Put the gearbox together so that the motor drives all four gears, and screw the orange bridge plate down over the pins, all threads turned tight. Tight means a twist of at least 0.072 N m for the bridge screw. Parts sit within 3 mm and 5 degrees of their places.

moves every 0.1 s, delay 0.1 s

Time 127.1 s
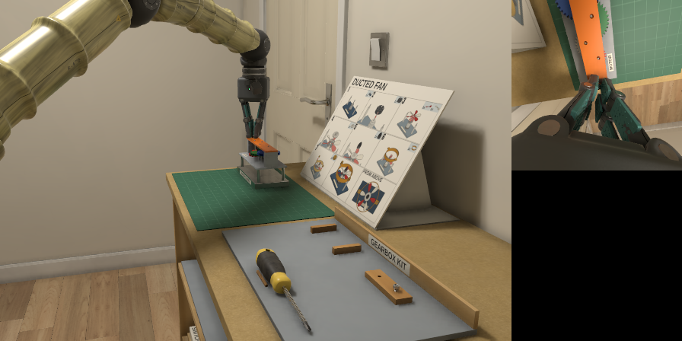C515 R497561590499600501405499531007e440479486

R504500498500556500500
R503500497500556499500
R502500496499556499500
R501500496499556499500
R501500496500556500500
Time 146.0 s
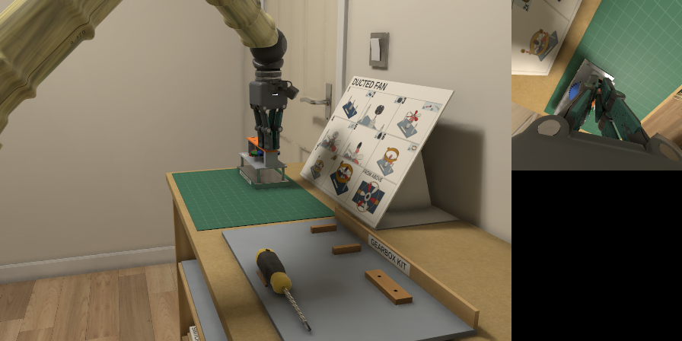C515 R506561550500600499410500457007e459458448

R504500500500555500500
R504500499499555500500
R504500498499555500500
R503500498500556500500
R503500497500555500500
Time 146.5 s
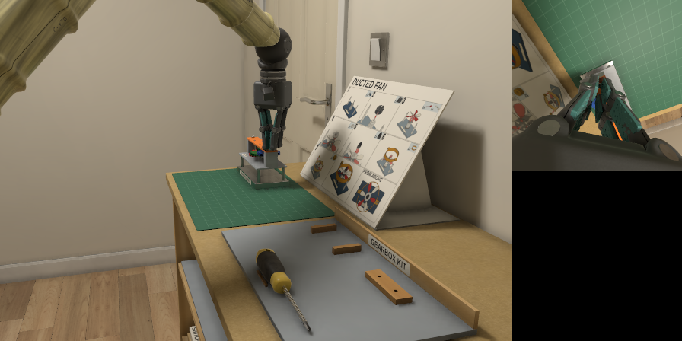C515 R509561550499600500417499556007e446455459

R502500496499555500500
R502500496499555500500
R501500496500555500500
R500500496499555500500
R499500496499555500500
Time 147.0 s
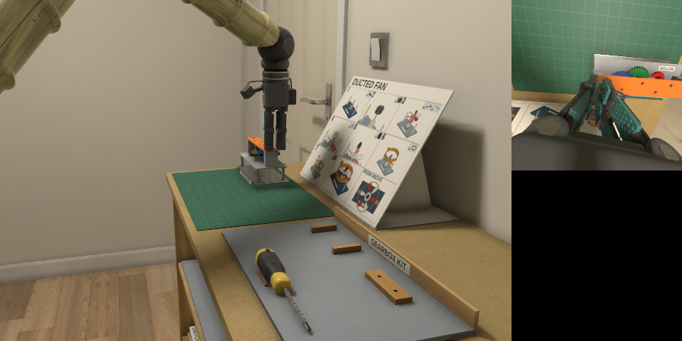C515 R510561547499600501505499600007e432455469

R498500496499555499500
R497500496499555499500
R497500497500555499500
R496500498500555500500
R496500498499553500500
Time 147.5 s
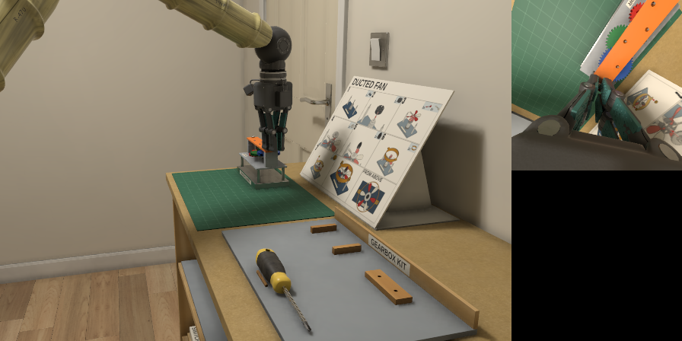C515 R508561546500600501588500547007e417458481

R497500499499541500500e488505508
R498500500500527499500
R500500500500514500500e500499499
R500500500
hold
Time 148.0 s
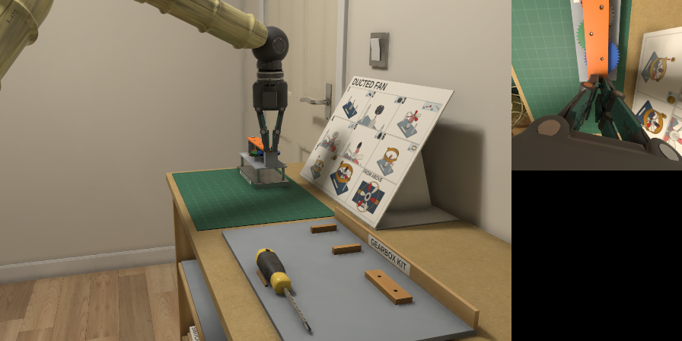C515 R507561545500600500600500493007e411461486

hold
R500500500501500500510
R500500500501500500507
hold
R500500500
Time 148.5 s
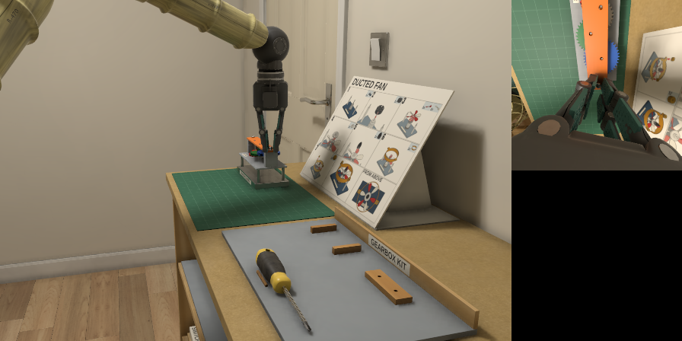C515 R507561545500600501600500493013e411461485

R500500500500491500500
R501500500500475500500
R502499500500460499500
R503499501500449499500
R503499502500444500500
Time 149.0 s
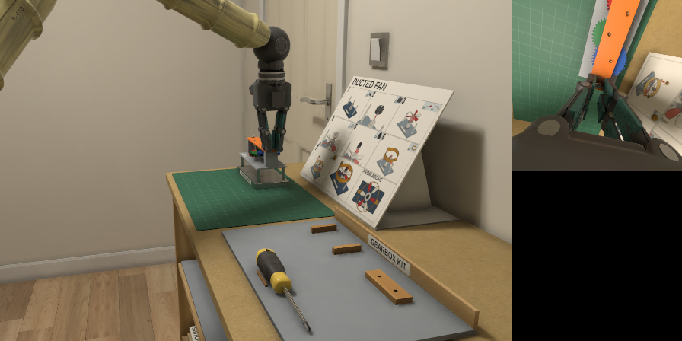C515 R508561545500600501593499536014e415458481

R503499503500443500500
R503499504500442500500
R501499505500442500500
R500500505500443500500
R500500504500443500500
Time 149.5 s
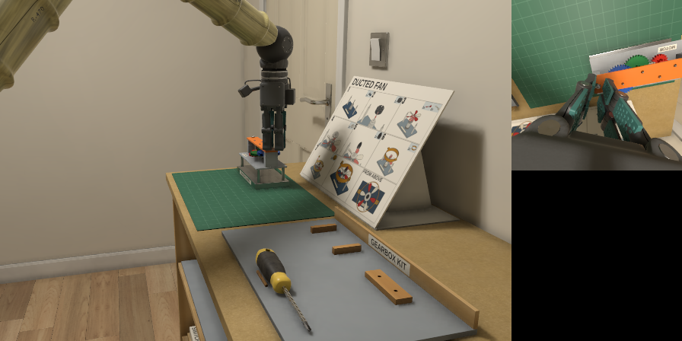C515 R509560547499600500513500599014e431454469

R499500504500443500500
R497500504500443500500
R496500504500442500500
R496499504500442500500
R496499502500443500500
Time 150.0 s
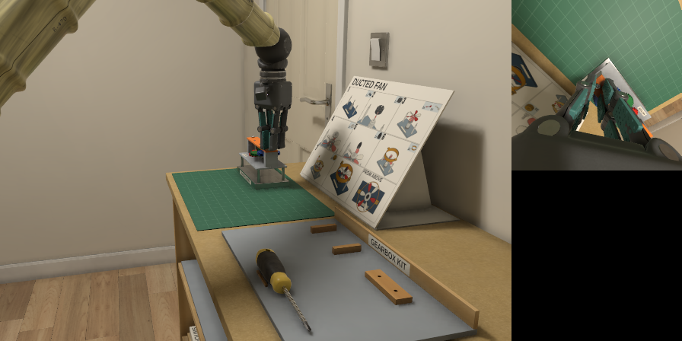C515 R508561550499600499419500558014e446455458

R495500501500443500500
R495500500500443500500
R495500499500442500500
R495500498500442500500
R495500497500443500500
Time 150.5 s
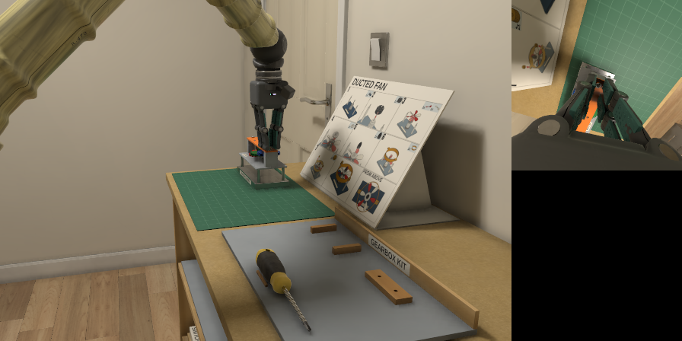C515 R506561550500600499410500456014e459459448

R496500497500443500500
R498500496500443500500
R499500496500443500500e527517480
R499500495500442500500
R500500495500443500500
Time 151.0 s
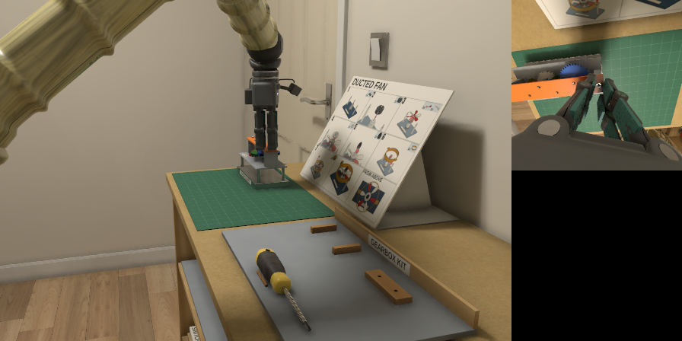C515 R505561548501600500496500400014e472465438

R501500496500444500500
R501500497500445500500
R502501497500446500500
R503501497500450500500e517519490
R502501498499462500500
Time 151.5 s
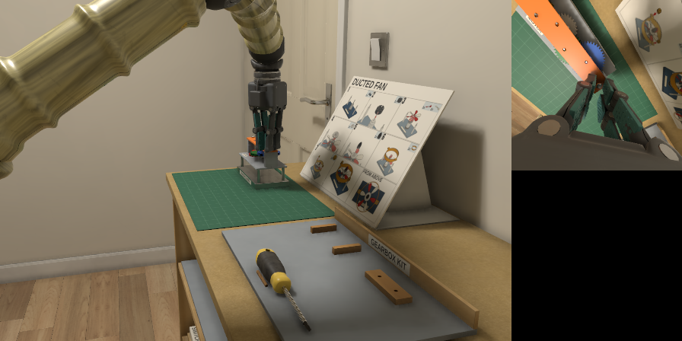C515 R506561546501600501583500445014e483474430

R501500499500476500500
R500499500500489500500
hold
hold
R499501501500500500485
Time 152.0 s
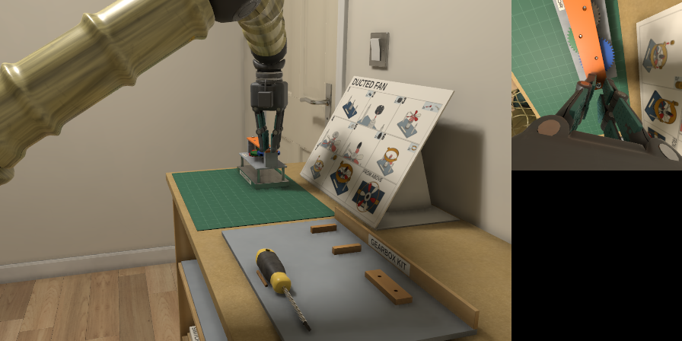C515 R507561545500600501596500473014e487479428

R499500500
hold
hold
R499499500500502500500
R498499501500514500500
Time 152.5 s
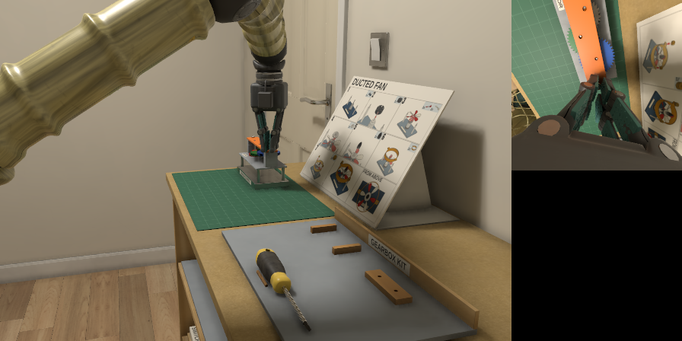C515 R507561545500600501596500473008e487479428

R497499501500529500500
R496499502500542500500
R496499503500550500500e486486508
R496499504500554500500
R497499504500556500500
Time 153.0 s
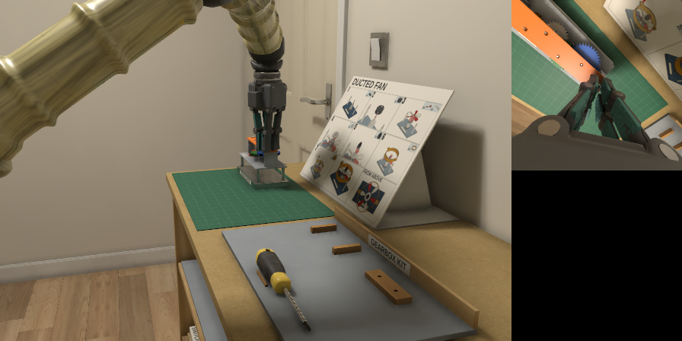C515 R505561546501600500557500418008e482473432

R498499505500556500500
R499499505500556500500
R500499505500557500500
R501499504500557500500e479487516
R502499504500557500500e480488516
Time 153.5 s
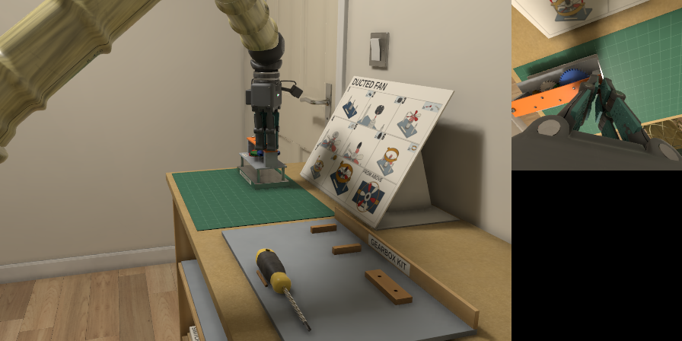C515 R505561549500600499457499410008e470464440

R502499503500556500500
R503500502500556500500
R503500502500557500500
R503500501499557500500
R503500500499556500500
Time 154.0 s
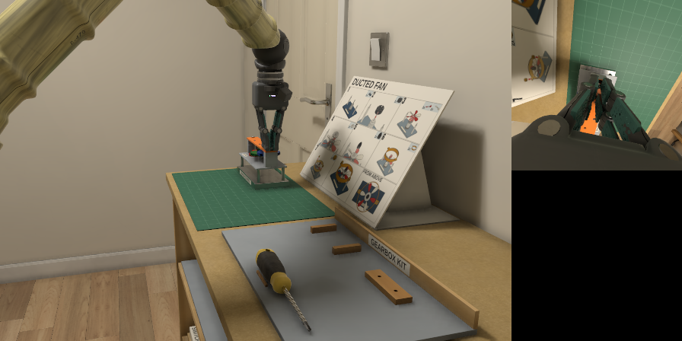C515 R507561550499600500400499494008e458458449

R503500499499556500500
R503500498500557500500
R502500497500557500500
R502500496499557500500
R501500496499557501500
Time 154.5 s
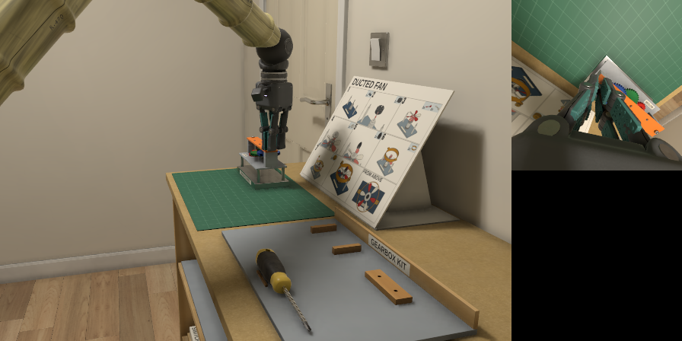C515 R509561549499600501445499584008e444455460

R500500495500557501500
R499500495499556500500e473500519
R498500496499556500500
R497500496500557500500
R496500496500557500500
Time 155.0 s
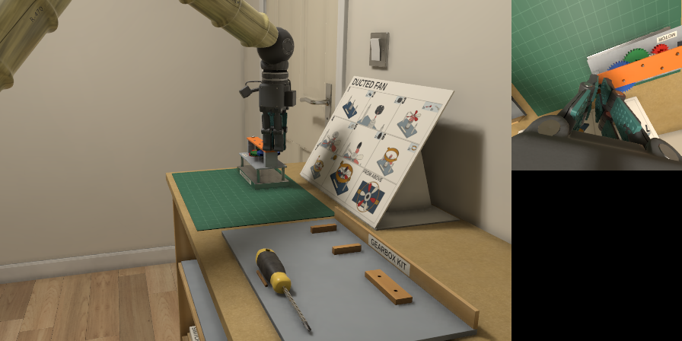C515 R509561546499600501546500589008e429455471

R496500497500557500500
R495500498500557499500
R495500499500557499500
R495500500500556500500
R495500500500546500500e484508512
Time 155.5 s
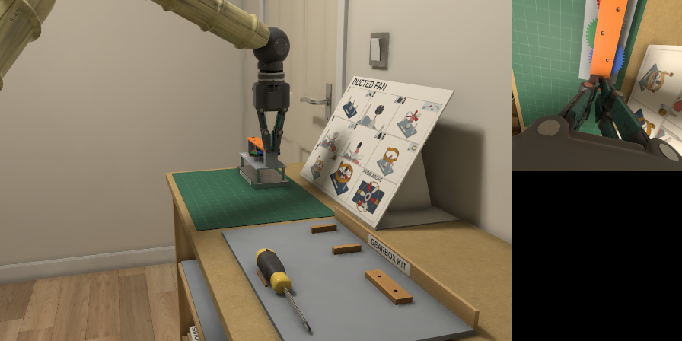C515 R507561545500600501600500503008e414459483

R497500501500533500500e494502503
R498500500500519500500
hold
hold
R499500500500500500510
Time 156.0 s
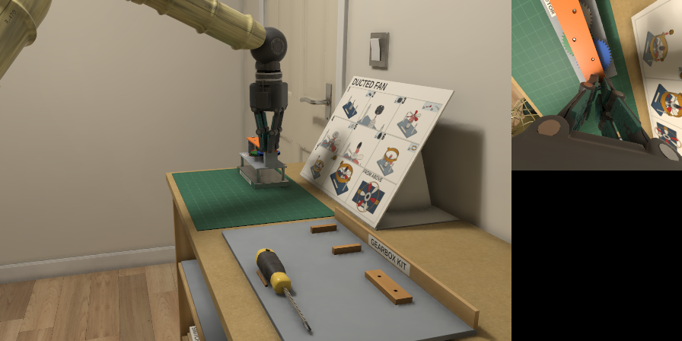C515 R506561545500600500592500461008e409462486

R499500500500500500507
hold
hold
R500500500500499500500
R501500500500488500500
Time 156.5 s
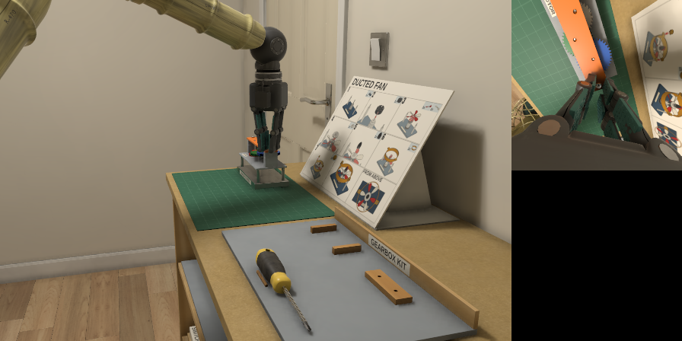C515 R506561545500600500592500461015e409462486

R502499500500472500500
R503499499500458500500
R505499499500449500500
R505498501500444500500
R504498502501443500500
